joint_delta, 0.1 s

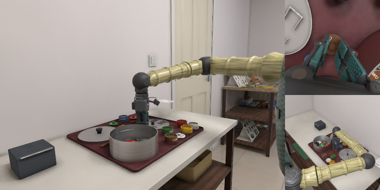R joints 93 42 82 107 90 84 -129, 720 -132 42, 0 -1 -100, -23 97 -1, 24. Torso joints 586. Base. Camera 325 672 361, 43 -89 -17, -90 -43 -4

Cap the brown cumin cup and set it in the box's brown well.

R494500498500493495501500 B500500500
